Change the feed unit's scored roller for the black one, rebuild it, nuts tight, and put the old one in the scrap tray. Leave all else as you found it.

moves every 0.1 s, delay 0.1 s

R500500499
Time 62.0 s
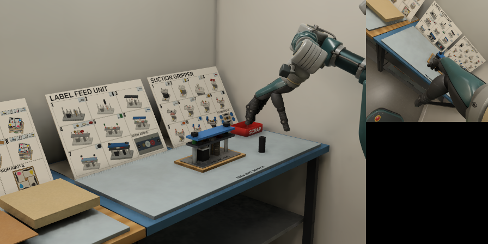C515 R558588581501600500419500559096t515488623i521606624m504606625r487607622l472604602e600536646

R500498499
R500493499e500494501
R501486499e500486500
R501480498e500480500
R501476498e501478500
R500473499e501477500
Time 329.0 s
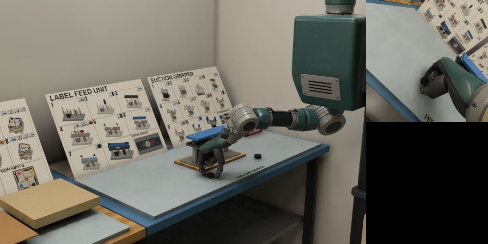C515 R521640620500600500412500548019t515523625i515571625m506543574r490540566l478539560e619598645

Ri500495500
Rt500505500i500494500
Rt500505500i500494500
Rt500500499i500498500
Rt501505498i501494498m500500499r500500499l501500499
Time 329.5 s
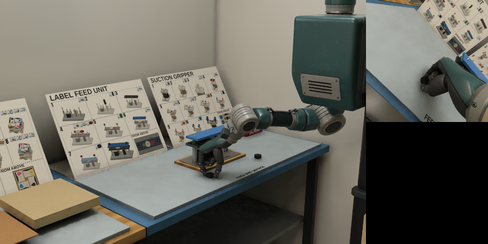C515 R521640620500600500412500548010t515529625i515565626m506543574r490540566l478539560e619598645

Rt501511496i502489496m500500497r500500497l501500497
Rt501515496i502486495
Rm500500497r500500497l501500497
Rm500500497r500500497l500500498
Rm500500497l500500498
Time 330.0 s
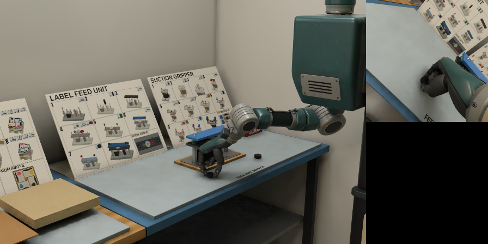C515 R521640620500600500412500548009t515530624i516563625m506543571r490540563l479539557e619598645

Rm500500497r500500497l500500498
R500499499
R500496499m500500497r500501497l500501498
R500490499501498500500
R500480499501492500500m500500497r500501498l500501498
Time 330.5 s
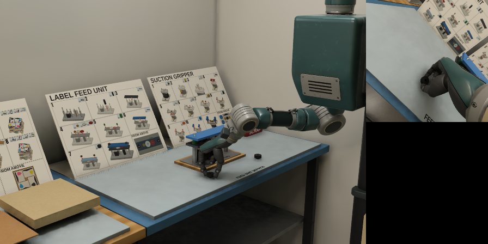C515 R521639620500600500412500547009t515530624i516563625m506543567r490541559l479540553e618598645

R499472501500486500500e499483522
R497467505500482500500t502514496m500501498r500501498l500501498
R496466508500480500500
R494467512500479500500
R493469516500480500500m500501499r499502499
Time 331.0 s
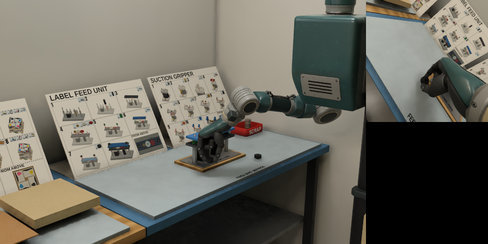C515 R520624623500600500402500521009t515530624i515563625m506544564r490542556l478542551e617587657

R491473520500480500500
R489477523500480500500
R488480525500480500500
R488482526500480500500
R488484528500480500500
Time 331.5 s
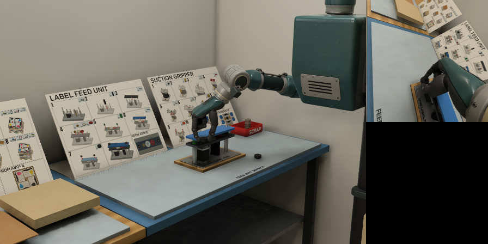C515 R514612635500600501401500484010t515530624i515563625m506545563r490543556l478542551e615574668

R488487528500481500500
R489493524500483501500
R491499518500486501500
R495503510500491500500
R498504503
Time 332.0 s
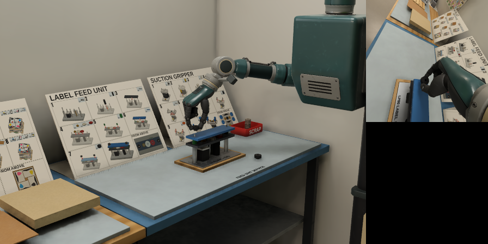C515 R509609648499600500410499456010t515530624i515563625m506545563r490543556l478542551e610568670

hold
R501501498
hold
hold
hold
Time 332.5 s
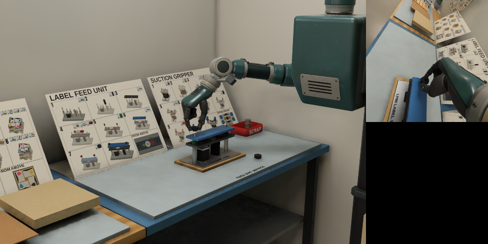C515 R509610648500600500411500455010t515530624i515563625m506545563r490543556l478542551e610569670

R500501499
R500503499
R501504499
R501505499
R501505499
R500505498
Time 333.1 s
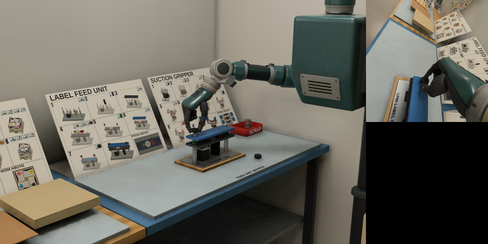C515 R509612649500600500411500455010t515530624i515563625m506545563r490543556l478542551e611569669

R500505498
R500506498
R500504499
hold
R500499498
hold
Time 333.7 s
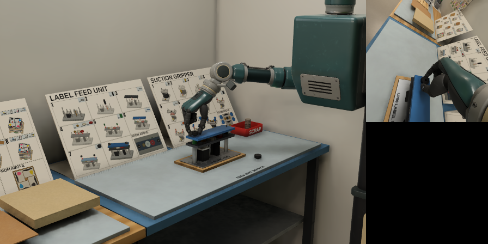C515 R509614649500600500411500455010t515530624i515563625m506545563r490543556l478542551e611570669

hold
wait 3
R501500498500520500500e508509496
R501501498500539500500t501515496i502486496
R501501498500549500500
R501501498500552500500
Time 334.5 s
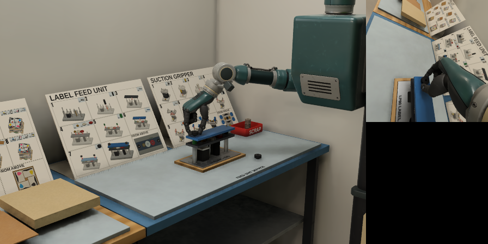C515 R509614649500600500401500488009t514530624i515564625m506545563r490543556l478542551e613575667

R500501499500554500500
R500501499500555500500
R500502499500555500500
R500502499500554500500
R500502499500554500500t504515496
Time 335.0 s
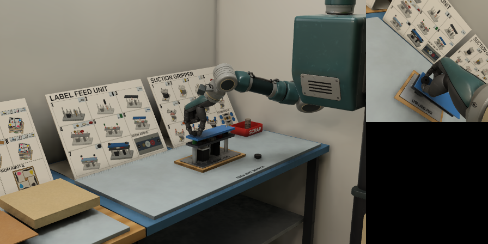C515 R509613648499600500433500574009t513530624i515564625m506545563r490543556l478542551e601586654

R501502499500553499500t504513496i502488496
R501502498500536499500t502505499i501495499
R500501498501512499500t499500500i500501500
R501501500501482499500t500498500i500501500e513495513
R500500500501459499500t500498500i500501500
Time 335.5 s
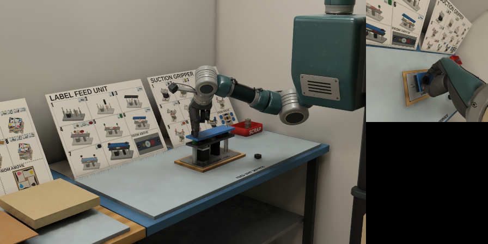C515 R509613648499600500485500599010t513530624i515565625m506545563r490543556l478542551e590590645

R501499500501446499500t500498500i500501500
R501498499501442500500t499496500i500504500m500500501e543482534
R500498499500441500500t500496500i500504500m500499505r500499502l500499501
R500498498500442500500t501497500m500499506r500498506l501498506
R499498499500444501500i500501500m500500506r500498504l501498504
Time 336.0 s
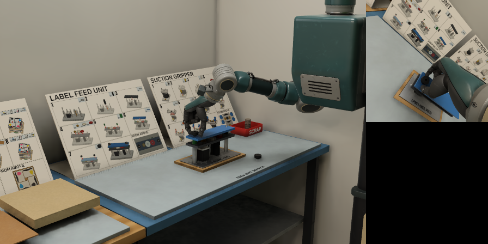C515 R509614648501600500409501542018t513524624i515570625m506544566r490543557l478541551e611580663

R499498498500445501500m500500506r500498506l501498504e511464525
R499498499500448501500m500500502r500499505l501499503e499453527
R499497501500452501500m500500502r500499505e490457521
R499498501499453501500m500500502r500500502
R499498499499451500500r500500501l500500501
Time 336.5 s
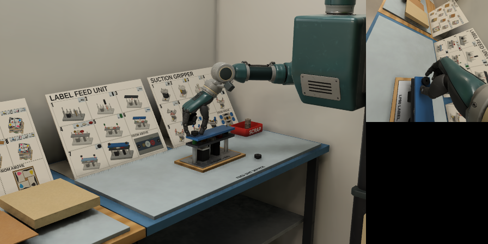C515 R509614648501600501408501460019t514524624i515571625m506544571r490540565l479538558e611564672

R500499498500448500500l500500501
R499499498500446500500m500500501
R500500498500444500500l500501501
R500500498500442500500e444485480
R500499498501444500500
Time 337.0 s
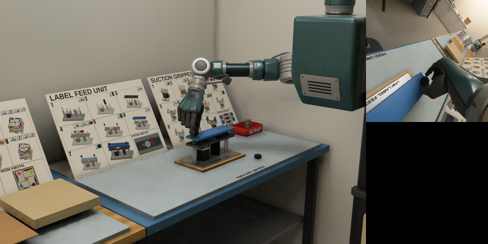C515 R509614648499600500488500401019t514524624i515571625m507544574r490540566l479539559e586559666

R500498498501463499500
R501499498501485499500
hold
hold
hold
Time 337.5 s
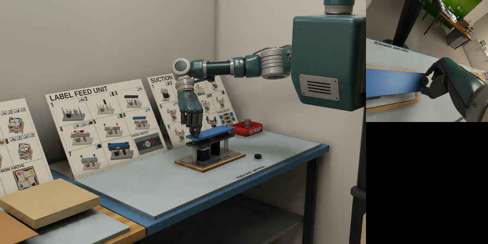C515 R509613648499600500532500405019t514524624i515571625m507544574r490540566l478539559e577556661

hold
hold
hold
Rt501504500i500495500
R500500499500501499500
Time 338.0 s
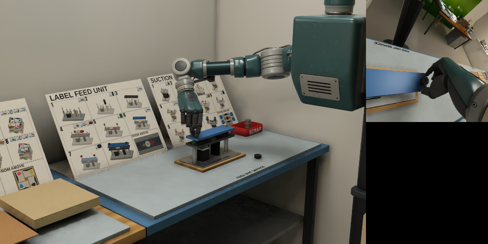C515 R509614648500600500531500405019t514524624i515570625m507544574r490540566l478539559e577556661

R500500499500502499500t501504500i500495500
Rt500504500i500495500
R500499498500501500500t500499500i500495500
R500499498500502500500i500494500
Rt500505499i500495498
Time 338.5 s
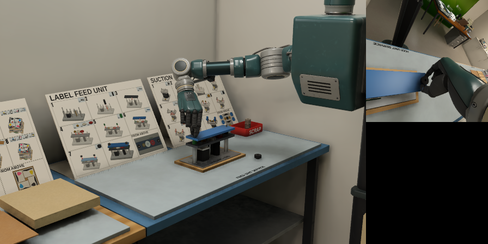C515 R509613648501600500529500404013t515526624i515563626m507544574r490540566l478539559e577556661

R500500499500505501500t501512497i502490496m500500497r500500497l501500498
R500500500500524501500t501517495i502485494
R501499500500544500500t501515496m500500497r500500497l501500497e541510519
R501498500500555500500t501515496i502486495m500500497r500500497
R501498499500557500500m500500497l501500498
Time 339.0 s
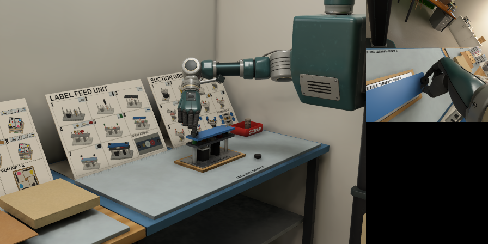C515 R509614649500600500487501401010t514529624i515562625m507544571r490540563l479539557e586559666

R501498499499555501500t503514496m500500497r500500497l500500498
R501498499499552501500e541500512
R501498498499549501500m500500497r500501497l500500498e532500508
R501498498500546501500
R501498498500545501500m500500497r500501498l500501498e516508499
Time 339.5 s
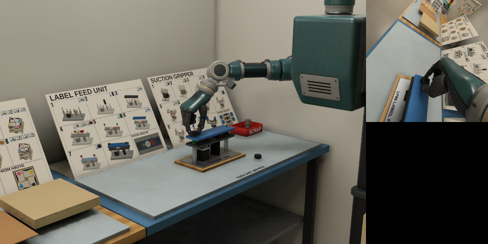C515 R509614649501600500409501459009t514529624i515563625m507544566r490541558l479539553e611562673

R501499497500545500500
R500499497500546500500t504513496m500501498r500501498l500501498
R500499497500549500500
R500499497500553500500
R500499497500557500500t504513497r499502499l500501499
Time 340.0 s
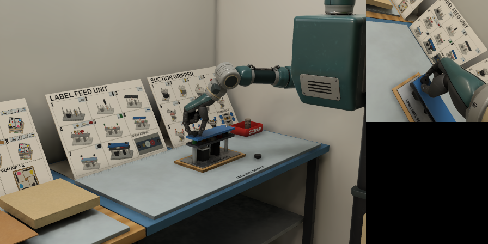C515 R509614649500600499410501543010t514530624i515563625m507545563r490542556l478541551e609571668

R500499497500558500500
R500500497501558500500e455519472
R499500497501558499500i502485496
R499500497501543499500t502506498i501493498
R499500497500518499500t500501500i500501500
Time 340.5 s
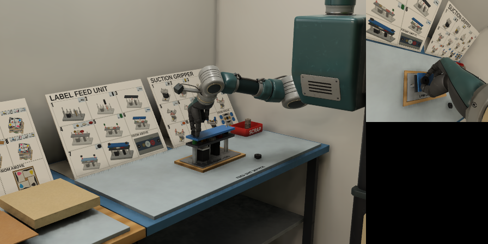C515 R509614649499600500483500599010t513529624i515563625m507545563r489543555l478542550e590581654

R500499498501488499500t501499500i500501500
R500499498501462499500t501498500i500501500e527488523
R500499499501448499500t501498500i500501500
R500499499500443500500t500496500i500502500
R500499498500442500500t500496500i500503500e540477526
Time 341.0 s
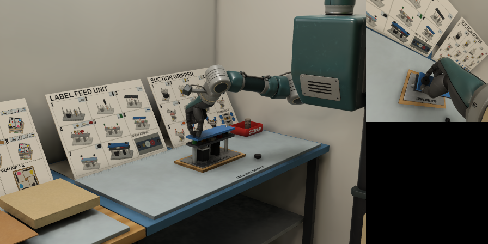C515 R509614649501600500429500571015t514526624i515566625m507545563r489543555l478542550e603575664

R500499498501442500500t500497500m500499502r500499502l500499501
R500498498501446501500i500502500m500499505r500500504l500499503
R500499498500451501500t501500500m500500506r500499504l501498506e513472516
R499499499499455500500i500501500m499500506r500498507l501500504
R499498501500456500500m499500502l501500502
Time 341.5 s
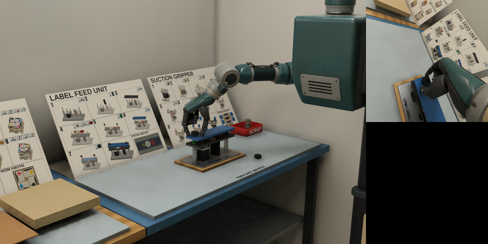C515 R509614648501600501401501486019t515523624i515570626m507544569r490542561l478540555e612562673

R499499500500456501500m500500502r500500503l500500502
R499499499500455500500m500500502r500500502
R499500498500453500500
R499499497500450500500t500502501i500496500m500499503r500499502l501499503
R499500497500447500500t500504501i500494500
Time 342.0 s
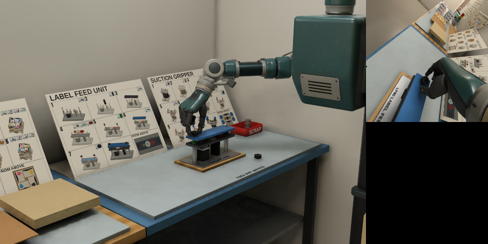C515 R509614649500600501444501417018t515524624i515570626m506544572r490540565l478539558e601560672

R500500498500444500500t500504500i500494500m500500502
R500500498501443499500t500506500i500494500
R500499497501447499500t500501500i501494500e447485476
R501499498501466499500t500505499i501494499r500500499l500500499
R501499499501486499500t500512497i501491497m500500497r500500497l500500498
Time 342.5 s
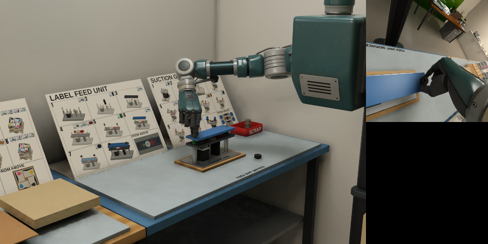C515 R508614648499600499525499403012t516526625i515563626m506544574r490540566l479539560e580556663

R502500500501498499500t500518494i502486494l501500497
R501500499501508500500t501517495m500500497r500500497l501501497
R501499499501528500500t502518495i503484495m500500497r500500497
R501499499500547500500m500500497r500500497l501501498e543510520
R502498500499556500500m500500497r500500497l500500498
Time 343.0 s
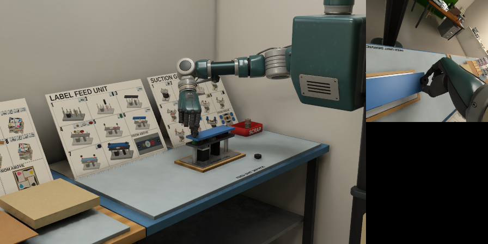C515 R508614649500600501495501400009t513529624i516562625m507544570r490540561l479540556e586558666

R501498499499557500500
R501499499500555500500t505516495m500500497r500501497l500500498
R501498498500552501500e540498512
R501498498499548501500t506516495m500500497r500501498l500501498
R501498497499545501500e523504503
